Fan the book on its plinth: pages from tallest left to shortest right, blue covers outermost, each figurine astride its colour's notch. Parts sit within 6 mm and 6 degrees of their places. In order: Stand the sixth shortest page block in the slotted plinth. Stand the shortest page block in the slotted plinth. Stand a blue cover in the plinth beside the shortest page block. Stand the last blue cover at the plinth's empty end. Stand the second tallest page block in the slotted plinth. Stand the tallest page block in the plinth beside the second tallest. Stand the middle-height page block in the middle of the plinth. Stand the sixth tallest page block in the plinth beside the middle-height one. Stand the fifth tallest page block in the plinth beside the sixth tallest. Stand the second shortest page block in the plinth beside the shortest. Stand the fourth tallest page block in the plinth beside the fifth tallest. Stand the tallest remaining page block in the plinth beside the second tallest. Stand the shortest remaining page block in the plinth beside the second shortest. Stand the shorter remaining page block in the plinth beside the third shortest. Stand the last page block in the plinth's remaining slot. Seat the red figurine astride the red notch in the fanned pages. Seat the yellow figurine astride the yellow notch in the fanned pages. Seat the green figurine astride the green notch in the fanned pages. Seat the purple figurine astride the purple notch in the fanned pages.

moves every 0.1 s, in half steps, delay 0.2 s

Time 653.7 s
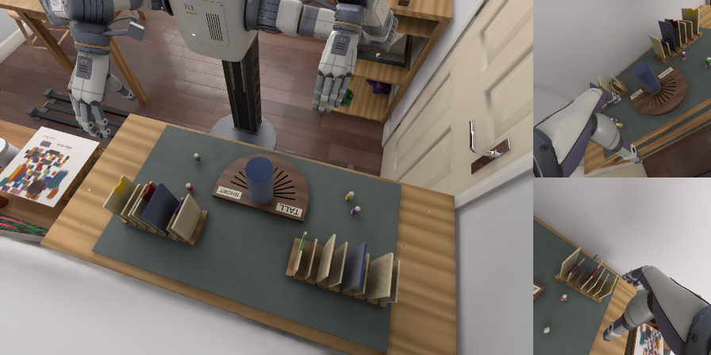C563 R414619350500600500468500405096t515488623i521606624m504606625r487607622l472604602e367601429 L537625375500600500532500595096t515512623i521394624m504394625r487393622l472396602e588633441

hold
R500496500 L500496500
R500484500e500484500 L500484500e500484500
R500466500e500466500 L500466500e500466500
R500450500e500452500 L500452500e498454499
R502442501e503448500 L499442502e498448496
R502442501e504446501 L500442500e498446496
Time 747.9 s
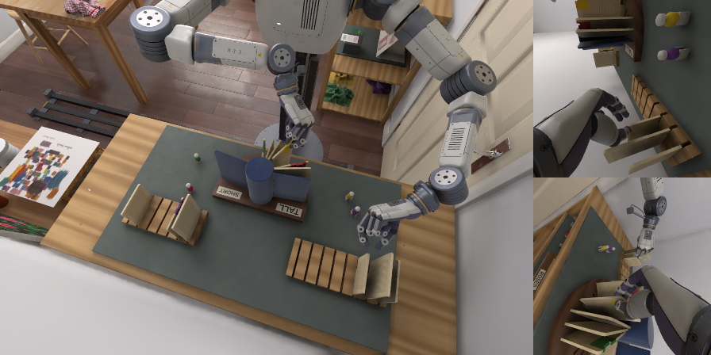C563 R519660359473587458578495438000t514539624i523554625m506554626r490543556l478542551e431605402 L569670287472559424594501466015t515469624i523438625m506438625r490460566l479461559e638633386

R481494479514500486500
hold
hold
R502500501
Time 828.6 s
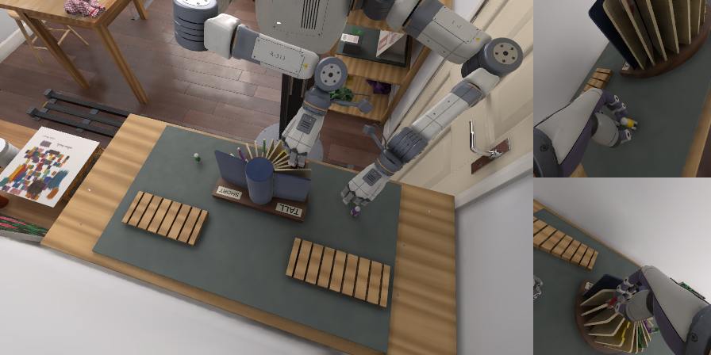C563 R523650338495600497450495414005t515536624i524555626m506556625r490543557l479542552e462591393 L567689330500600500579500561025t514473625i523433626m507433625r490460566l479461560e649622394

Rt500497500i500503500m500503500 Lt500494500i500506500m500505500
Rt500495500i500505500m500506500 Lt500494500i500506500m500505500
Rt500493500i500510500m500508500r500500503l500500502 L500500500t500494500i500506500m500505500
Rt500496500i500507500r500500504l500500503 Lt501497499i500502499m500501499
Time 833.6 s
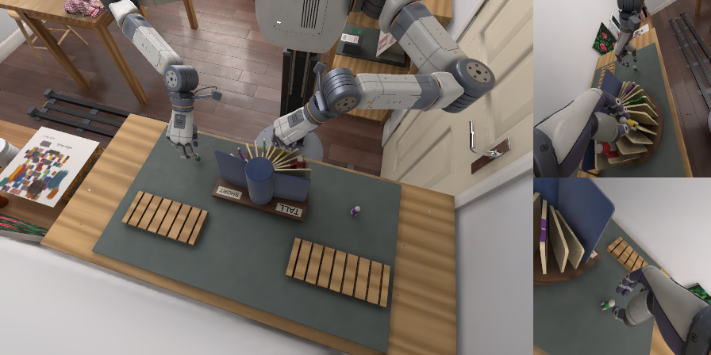C563 R441679366500600500482500402026t515526624i524567626m507568626r490540566l478539559e393608452 L515653353502600503599498514004t515462624i524443625m506442625r490458556l478458551e618617368

R499552502 L498504499493498505500
R499538502 L502506504489500509500
R499520502 L503506505491500508500t501492498i498507498r500499499
L503502503496500505500
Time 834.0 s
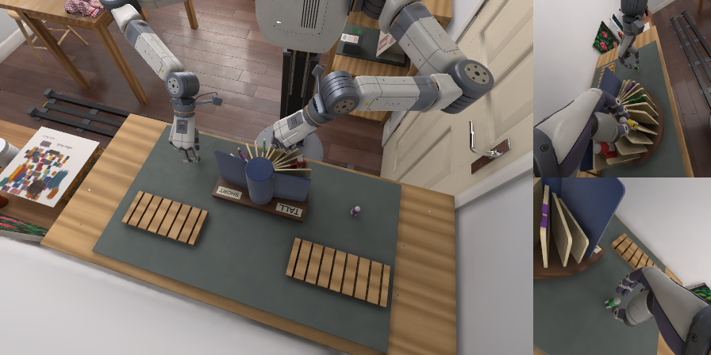C563 R440686366500600500484500401026t515526624i524567626m507568626r490540566l478539559e393611451 L514654353501600501599498515004t515462624i524443625m506442625r490458556l478458551e618617368

L500500500499500502500
Rt500505500i500494500m500494500 Lt501493498i499504498m500504498
Lt500498499i500501499m500501499
Rt500505500i500493500m500494500 Lt500501500i500499500m500499500
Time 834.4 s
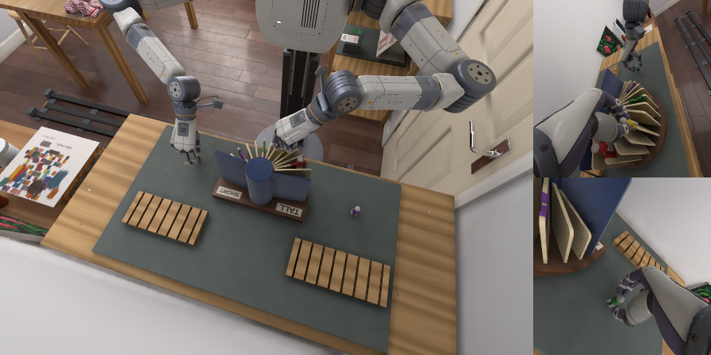C563 R440689366500600500484500401026t515526624i524567626m507568626r490540566l478539559e393612451 L515655353497600497599503514005t514463624i523443625m506442625r490457556l478458551e620619370

Rt500504500i500493499m500494499 Lt500503500i500497500m500496500
Rt500504500i500493499m500494499 Lt500505500i500495500m500495500
Rt500504500i500494500m500495500 Lt501508500i500493500m500493500r500502504l500500503
Rt500499500i500495500m500495500 Lt501506500i500495500m500497500r500501503l500501503
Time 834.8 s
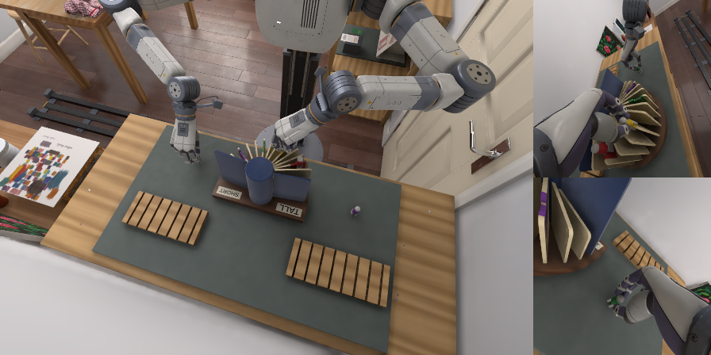C563 R440689366500600500484500401013t515532624i524559626m507561625r490540566l478539559e393612451 L515655353497600497599503514008t514464625i524442625m506440625r490457556l478458551e620619370

Rt500503499i499500499m500499499 Lt501503500i500498500r500502507l501502506
Rt501508497i499499498m499498498r500500498l501501499 Lr500501504
Rt501513497i499499499m499498498r500500497l501500497 Ll500500503
Rt501508498 L500498500r500500502l500500502
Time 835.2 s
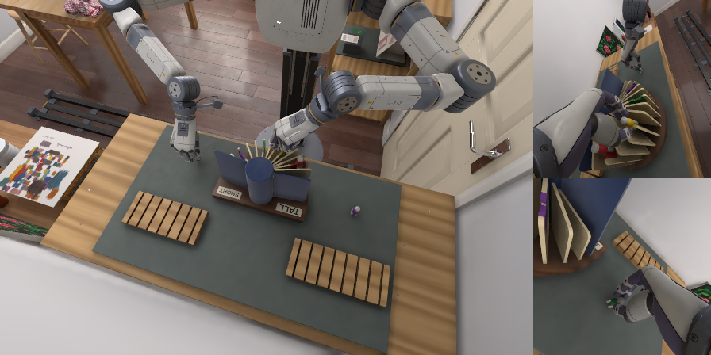C563 R440689366500600500484500401008t515532625i524554626m507556626r490540566l478539559e393612451 L515655353497600497599503514020t515471624i524435625m506435625r490459560l478460554e620619370

R500494500t500504499m500497499r500500497l501500497 L500490500r500500502l500500502
R500484500i499496498r500500497e497488503 L500478500
R500470500l500500498e497482503 L500458500r500500502
R503462500500498500500i499497499r500500497l500500498e496478505 L506444500t500503500i500497500m500497500
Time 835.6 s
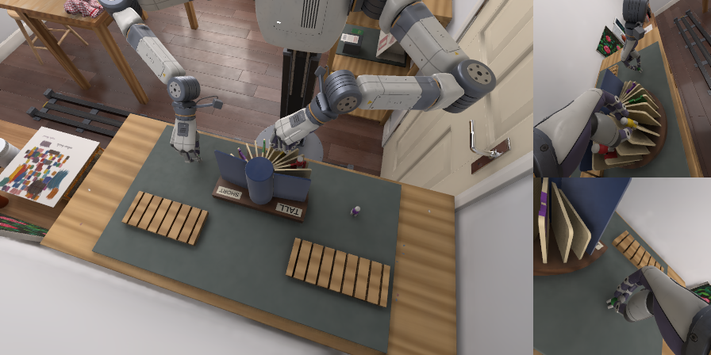C563 R440688366500600500484500401005t515536624i524556625m506558625r490540563l479539556e393612451 L515654353497600497599503514020t515471624i524436625m506436625r490460564l478460558e620618369

R516454500500490500500 L534452494500496500500
R534446500500480500500 L567468486501490498500e553480527
R557438501500470500500r500501499l500501499 L595492478501488498500e577486545
R577432499500464500500 L607512470503488500500e584494556
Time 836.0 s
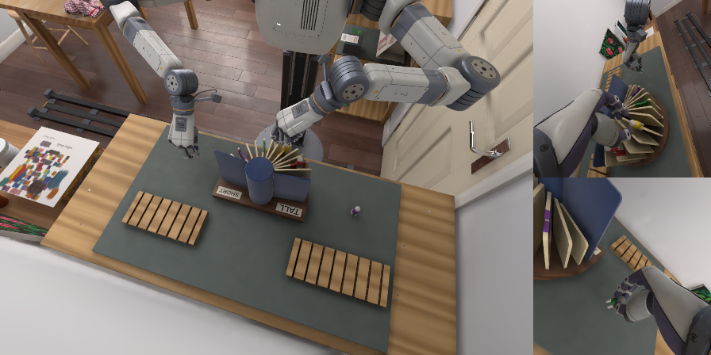C563 R441681366500600500487500401006t515535624i523555625m506557625r490540560l479539554e393608452 L517645353497600497599503515024t515473624i524434625m506433625r490460565l479460559e621615369

R585432499500464500500 L605534460503488500500
R589432497500464500500t499504499r499501499l500501499 L595544447501488498500
R588436496500464500500 L581554438501490498500
R587436493500464500500 L574560434501490498500
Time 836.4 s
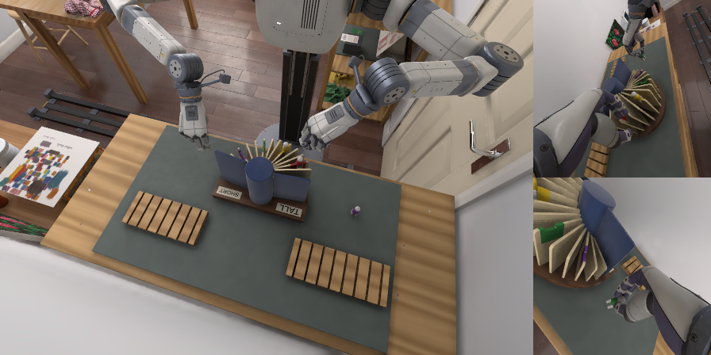C563 R455668366500600500509500400006t515535624i523555625m506557625r490540559l479540553e394602448 L537647347498600498597502524026t515474624i524433625m506433625r490460565l479460559e637614380

R588438489500464500500 L570564433501488498500
R590442484500464500500 L568564432501488498500
R592448481500464500500e540466437 L567566431501488498500
R591460480500464500500i500499500r500501499e542472438 L564568434500490497500
